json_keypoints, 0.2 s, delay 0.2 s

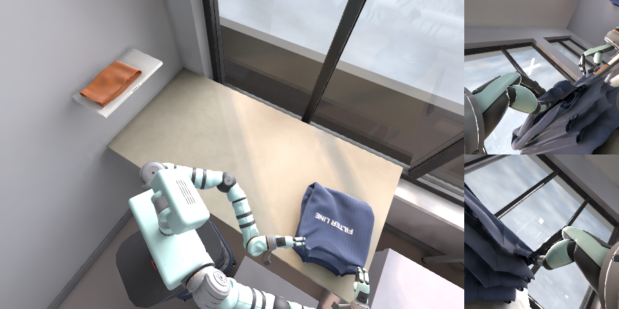R 611 -507 88, 69 52 -50, 40 30 87, 0, tips 12 33 104, 15 44 105, 4 44 104. L 486 -300 98, 77 -39 -50, -45 23 -86, 1, tips 13 -33 104, 18 -46 105, 3 -48 105. Base. Camera 205 -256 1151, 22 40 -89, 84 -55 -3
{"right": {"points": [527.2, -568.9, 147.4, 606.5, -509.6, 79.0, 614.5, -503.7, 96.3], "thumb": [12.2, 33.4, 103.6], "index": [15.5, 44.0, 105.0], "middle": [3.8, 44.4, 104.3]}, "left": {"points": [394.0, -252.2, 158.0, 481.5, -297.1, 88.4, 491.0, -302.0, 106.9], "thumb": [13.4, -33.2, 104.0], "index": [18.4, -46.5, 105.0], "middle": [3.2, -47.8, 105.2]}, "base": [0.0, 0.0, 0.000]}

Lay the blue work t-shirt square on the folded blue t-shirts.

{"right": {"points": [528.9, -568.0, 151.4, 605.0, -511.1, 75.9, 619.5, -500.3, 107.3], "thumb": [12.5, 23.0, 104.6], "index": [18.4, 55.3, 104.9], "middle": [3.7, 55.4, 105.4]}, "left": {"points": [396.4, -253.2, 162.0, 480.7, -296.4, 86.0, 496.8, -304.7, 117.2], "thumb": [13.0, -23.1, 104.1], "index": [17.9, -55.1, 105.2], "middle": [3.1, -54.9, 105.3]}}
